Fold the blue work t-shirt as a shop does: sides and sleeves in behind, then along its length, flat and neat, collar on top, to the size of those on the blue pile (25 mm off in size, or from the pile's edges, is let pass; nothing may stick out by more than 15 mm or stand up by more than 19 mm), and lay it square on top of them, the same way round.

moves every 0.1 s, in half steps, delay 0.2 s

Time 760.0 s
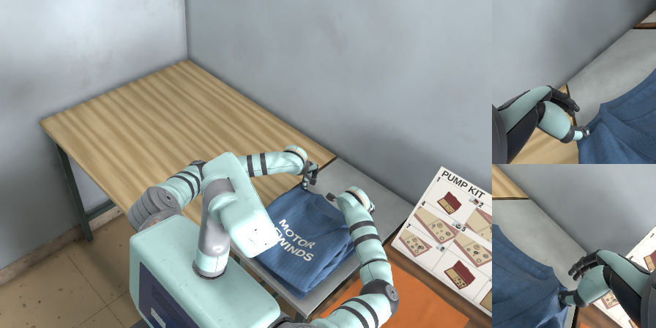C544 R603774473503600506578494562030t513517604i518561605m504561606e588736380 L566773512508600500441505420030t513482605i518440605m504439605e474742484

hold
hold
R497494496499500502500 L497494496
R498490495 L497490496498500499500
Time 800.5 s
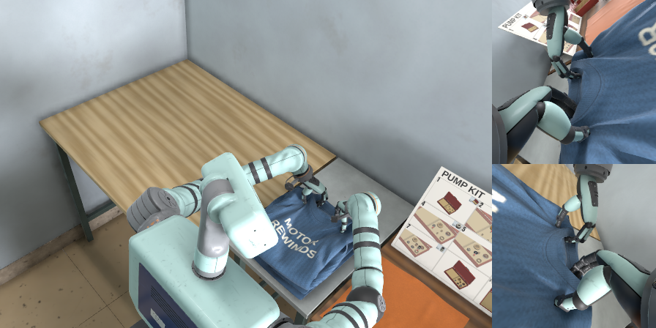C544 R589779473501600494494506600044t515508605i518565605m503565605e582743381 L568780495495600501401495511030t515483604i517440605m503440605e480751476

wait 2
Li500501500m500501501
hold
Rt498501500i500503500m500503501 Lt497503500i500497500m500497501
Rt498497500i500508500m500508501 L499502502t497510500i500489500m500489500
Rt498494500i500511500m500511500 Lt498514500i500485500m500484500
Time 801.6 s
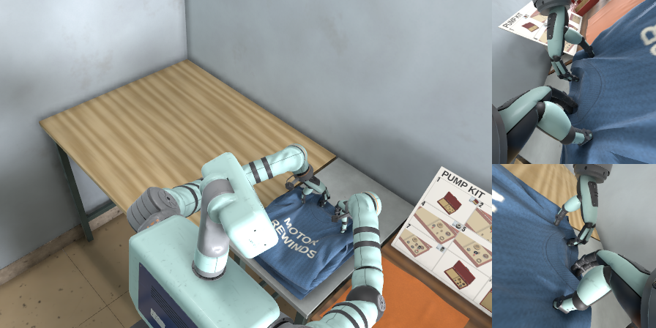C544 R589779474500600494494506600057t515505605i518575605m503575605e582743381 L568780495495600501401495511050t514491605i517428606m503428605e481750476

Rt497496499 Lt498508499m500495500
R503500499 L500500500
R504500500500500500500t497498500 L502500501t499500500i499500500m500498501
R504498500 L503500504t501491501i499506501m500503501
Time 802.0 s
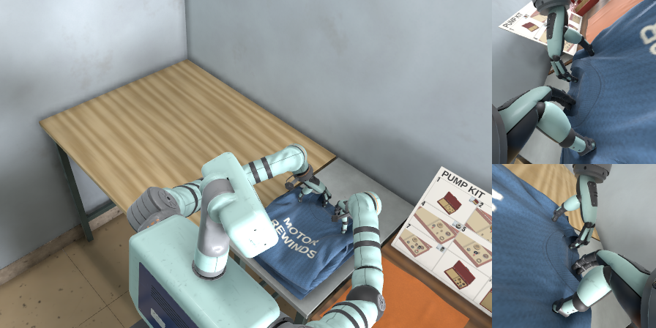C544 R589779474500600494494506600062t513501604i518576605m503577605e582743381 L568780495495600501401495511068t512501604i518420605m504421604e481751476

R505498503 L504500506t501483501i499511501m500506501
R505500503t497500500 L505500507t501477500i500515501m500507500
R505500503t498501500 L504500506t500483499i500511500
R507500504t498502500 L502500505t500490499m499505500
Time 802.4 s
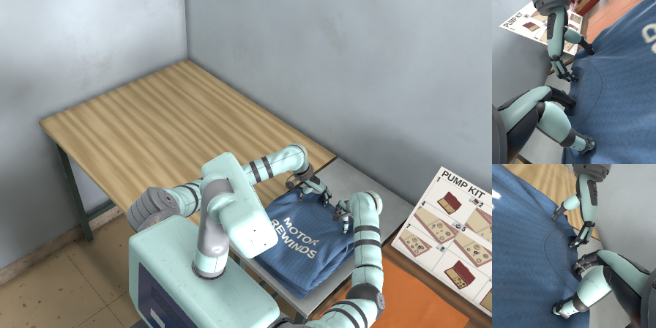C544 R590779475500600494494506600065t512499604i518576605m503577605e581742383 L569780496495600501401495511056t513495605i517426606m504425605e482749476

R505500503t499502500i500499500 L504500506t499494499i500505499m499506500
R505498503t500507501i500496500m500498500 L504500506t499497499m500506500
R505500503t501512501i500494500m500496500 L502500505t498498500m500505500
Ri500494500 Lt498499500
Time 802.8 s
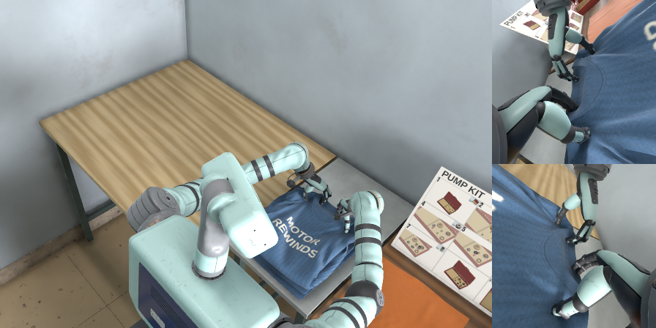C544 R591780475500600494494506600065t512498604i518576605m503577605e581741384 L570780498495600501401495511037t515484604i517435605m503432605e483748476

Rt500509500 Lm500503500
Rt500506500m500498500
Rt500504500 L499500502t498500500
R500500500m500498500
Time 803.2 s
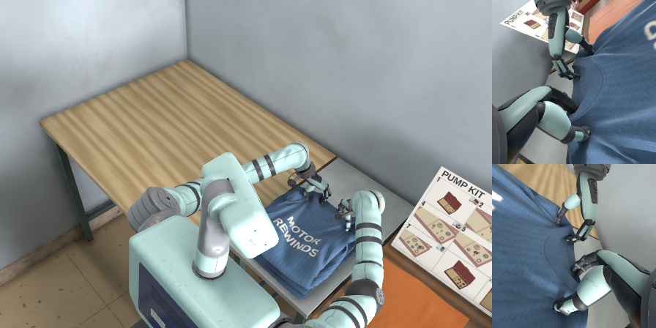C544 R592779476500600494494506600054t513505605i518570605m503573605e581740384 L570780498495600501401495511034t515484604i518437605m504436605e483748476

Rt500503500
Rt500503500i500501500
hold
Rt500503500
hold
hold
Rt500503500
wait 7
R499496497 L498494499
R499490497 L498488499t498501500i500499500
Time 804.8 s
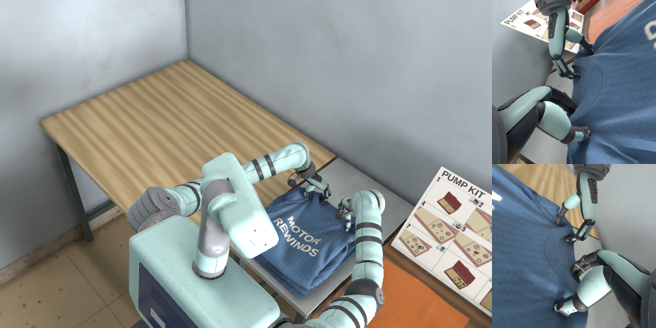C544 R592780476500600494494506600055t513503604i518570605m503571605e581740384 L570780499495600501401495511034t515484604i518437605m504437605e484748476

R498478499t500501500i500502500m500501500 L500478500t498504500i500496500m500497500
R496468498i500503500m500503500 L498468499t499503500i500498500m500498500
R498460495t500496500i500507500m500506500 L497460496t500508500i500493500m500492500
R498454495500502500500t500499500i500503500m500503500 L497454496t500503500i500498500m500498500
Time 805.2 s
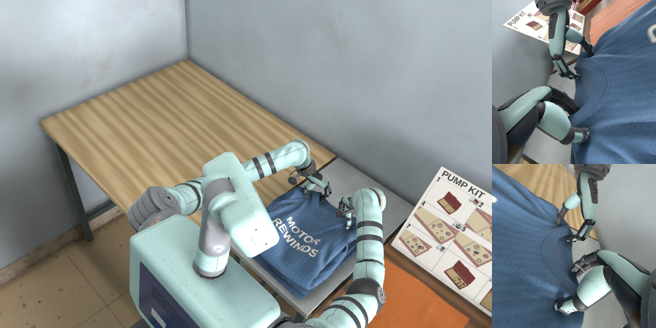C544 R592777476500600494494506600054t513505604i518571605m503571605e581740384 L571777499495600501401495511037t513485604i518435605m504435605e484747477

R498452495497508501500t500496500i500505500m500505500 L496450498496492503500t500507500i500493500m500493500
R500452491496514505500t500498500i500502500m500502500 L493450501495484506500t500502500i500498500m500499500
R503448484493520505500t500497500i500503500m500503500 L484446505494480508500t500507500i500493500m500493500
R505446476492522507500i500502500m500502500 L476442508491476509500t500502500i500499500m500499500
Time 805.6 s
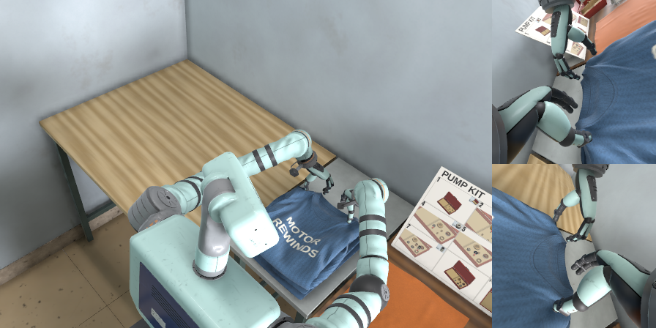C544 R592766475498600493500507600063t513502604i518577605m503577605e584735385 L569766499493600499400493505050t513492604i518429605m504429605e484742480

R507446468492524507500 L468444511493474510500t500507500i500494500m500493500
R509448460490526506500t500499500m500502500 L460450514493474510500t500502500i500499500m500498500
R510460453489528508500t500499500i500501500 L454460515490472511500t500506500i500494500m500494500
R513472451492526507500t500498500 L449472517491474509500t500502500i500498500m500498500
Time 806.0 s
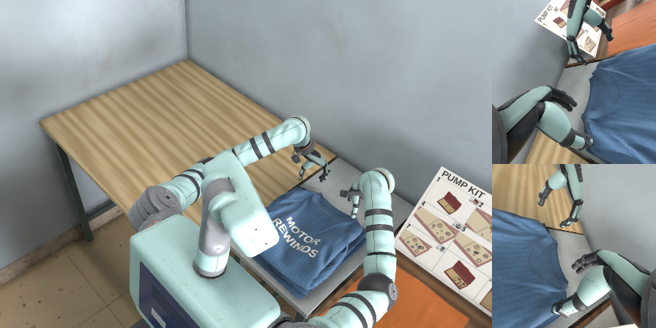C544 R594755469491599487518514597066t513500604i518579606m503579605e588732382 L562755502487599490402486486060t513497604i518424605m504424605e481736485

R515484447504514502500t500499500 L447486516498488495500t500504500i500496500m500496500
R512496444517500497500t500498500i500502500m500501500 L446496516504502478500
R513504437526492493500t500499500 L441504516506510470500t500503500i500497500m500497500e428552493
R517508433529488492500t500498500i500502500m500502500 L438510518508512470500t500502500e427558484
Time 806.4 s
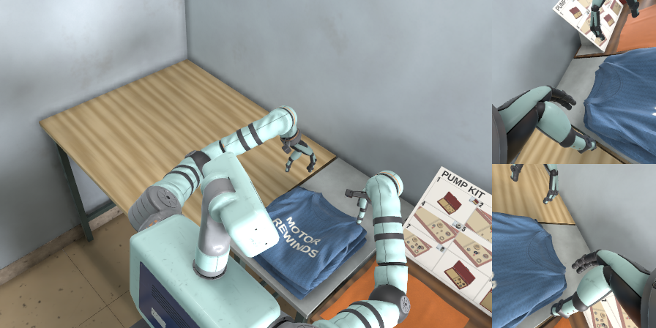C544 R596751459488599490529513595069t513498604i518580606m503580605e592733376 L553751505490599486404487476066t513500604i518421605m504421605e473735488

R521514430529488492500 L437516520508512470500t500502500i500498500m500498500e428556478
R522520428529488492500t500498500i500502500m500503500 L436522522508512470500t500502500i500498500m500498500e430558470
R523524427529488492500 L433530523508510470500t500502500i500498500m500497500e436556462
R525530427526488493500t500498500i500502500m500503500 L434536521507510472500t500502500i500498500e443554457
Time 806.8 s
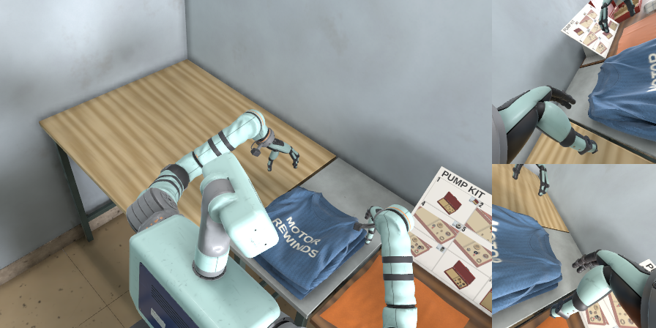C544 R601754444495599514520487597074t513496604i518583605m503582605e596750351 L538755511516599493402515486073t512503604i518418605m504418605e451750483

R525536427526490493500 L436538522506508474500t500502500i500498500m500498500e454550453
R524540429523492494500t500498500i499502500m500502500 L438542521507508477500t500502500i500498500m500498500
R524540434521492493500 L444546519506508478500t500502500i500498500m500498500
R523540440519492494500t500498500i500502500m500502500 L448546519505506480500t500502500i500498500m500498500
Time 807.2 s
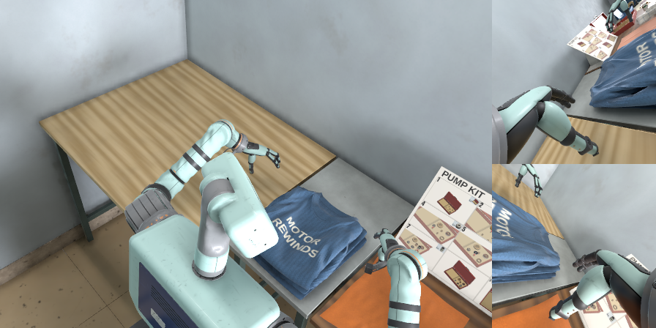C544 R606761430499595531513469594078t513494604i518585605m503585605e591759335 L525762516534594496406533493077t512506604i518415605m503416605e441759475

R520540445516492495500 L452542516504506482500m500498500
R517536452515494496500t500498500i500502500m500503500e460526458 L458540513504506487500t500502500i500499500m500497500
R515530461513496497500 L465534512504504488500i500499500
R511526468508498497500t500498499i500503499m500503500 L473526509503504490500t500502499i500499499m500498500
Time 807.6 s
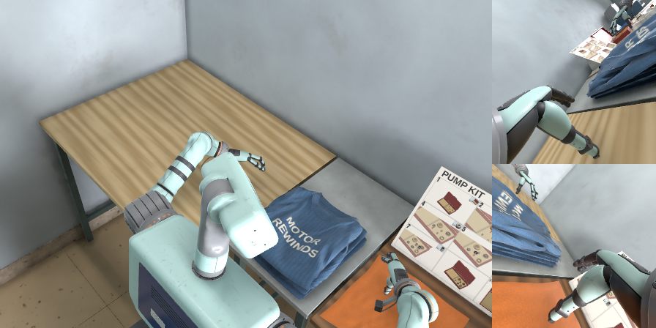C544 R611770417501589546505454589080t513492604i518586605m503587606e580768316 L513774520548587498412548500080t512508604i518413605m503413605e435767465

R506518478505498498500 L482518505503502495500i500498500m500498500
R503510486 L490510502
R502502492501500498500t500499500 L495502502501500498500
hold
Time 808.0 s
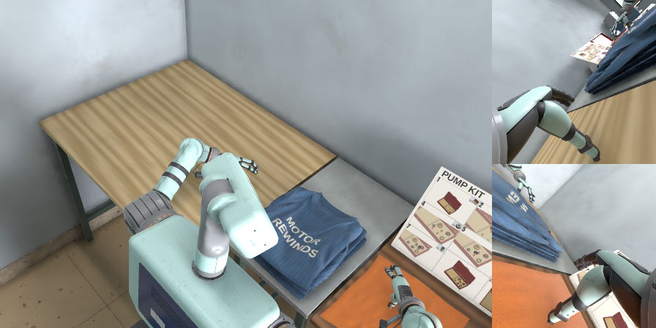C544 R613775412501587550503450587080t513490603i518589604m503590606e576770312 L509779522553585498415553502080t512510603i518412604m503411605e435769463

hold
L499496497
hold
hold
R497496501 L501494498499500502500
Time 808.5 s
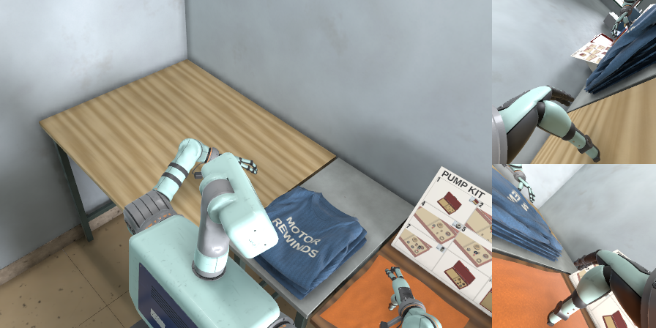C544 R613775412502587550502450586080t513489603i518589604m503590606e576770312 L509779522553584498416554502080t512510603i518411604m503410605e435769463

R497492501499502502500 L502492496498498504500
R498488504496504503500 L504486497497496505500
R496482507494504504500 L504480495496494507500
R493478510491506505500 L507476495497494510500
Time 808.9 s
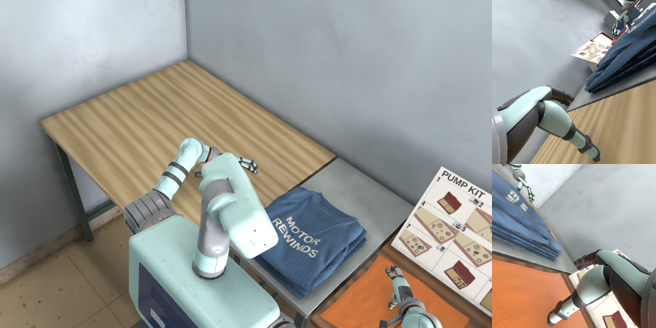C544 R613774412501587549504451587080t513489603i518589604m503590606e576770312 L510778522552586498414552501080t512510603i518411604m503410605e434769463

R494476513488508505500 L510472494495492511500
R493470514486510506500 L512466493494490513500e499486515
R492466516486512506500 L515464492493488514500e501482521
R490462520483512507500 L515460492491486518500e498474526
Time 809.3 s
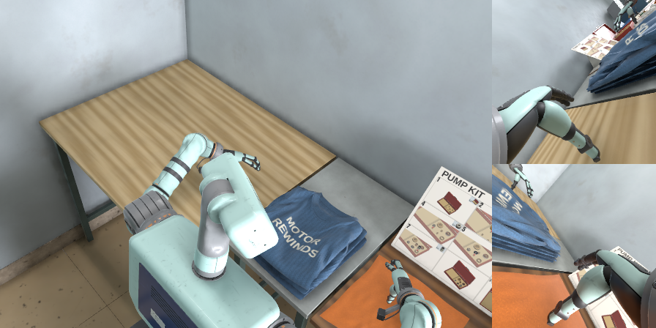C544 R612770415500591542510458590080t513489603i518589604m503590606e580767314 L511773521545589498411545494080t512510603i518411604m503410605e433766465

R487462522482514509500 L518456491492486521500
R488460525480516508500 L521454488492486521500
R487458527479516510500 L524454487489484522500
R487456527479516512500 L526454488489482523500
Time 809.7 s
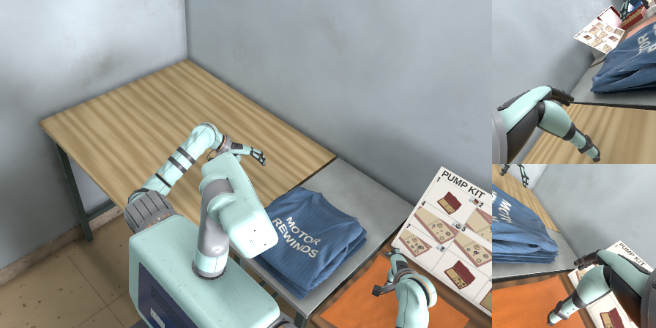C544 R610763419499595530522471593080t513489603i518589604m503590606e588761320 L515765519531595496406530482080t512510603i518411604m503410605e432761471

R484458528479518512500 L526454488489482523500
R483458530479518512500e534450568 L527454486487482522500
R484458532480518514500 L528456485483480521500
R482460531480520517500 L528458485480478517500
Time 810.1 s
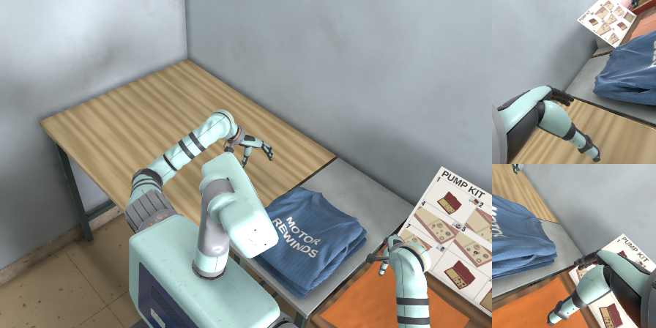C544 R607754426493599514537490592080t513489603i518589604m503590606e598750332 L521755517514599491406511467080t512510603i518411604m503410605e435749481

R482460531484522519500 L528458485481478515500
R482462531487520518500 L527460482480478514500
R481464531487520518500 L528462480480478514500
R481468529487520518500 L528466480482478514500
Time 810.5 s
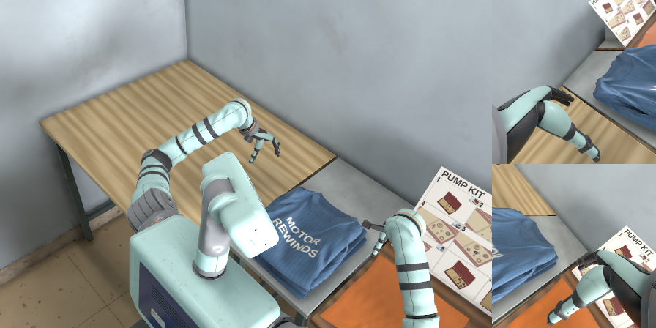C544 R602745434480598500552511585080t513489603i518589604m503590606e604735349 L528746513502597476414489450080t512510603i518411604m503410605e444733490

R483470530487518518500 L527468482482480514500
R482472527488516516500 L527470482483482512500e545470509
R483474525488516514500 L525472481486482511500
R484478523489516513500 L522476482486484511500
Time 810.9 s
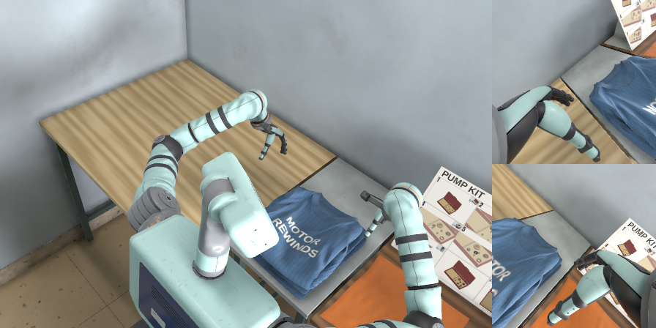C544 R598739440467594494560526576080t513489603i518589604m503590606e605726357 L533740510497593464424474440080t512510603i518411604m503410605e450725493

R485480522491514513500 L519480485487486509500
R487482518492512512500 L516482486489488508500
R488486514494510508500 L516484486492488507500
R490488511495508506500 L513486486493490505500
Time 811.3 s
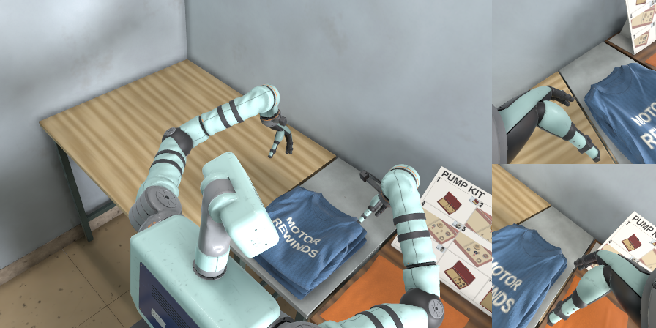C544 R595735446456589490565540564080t513489603i518589604m503590606e603716367 L538735506494588452435460435080t512510603i518411604m503410605e459717495

R492490507495506506500 L510490489494494504500
R493492505 L506492492496496503500
R495494502499502502500 L503494495497498501500
hold
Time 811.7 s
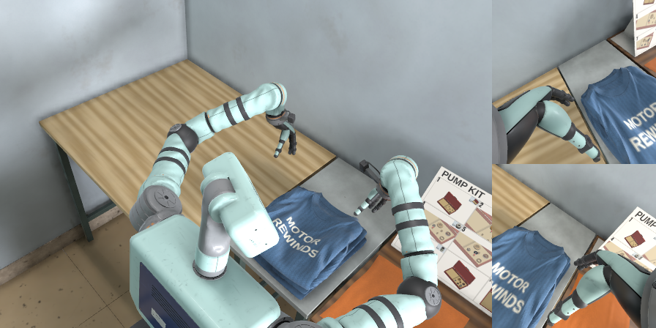C544 R593733449451587489566545560080t513489603i518589604m503590606e601713370 L541733504494585448441455433080t512510603i518411604m503410605e462714495

L499496497
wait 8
L499498497i500501501m500501500
L498498499503502499500
L496498498504504497500t500498501i500502501m500502500
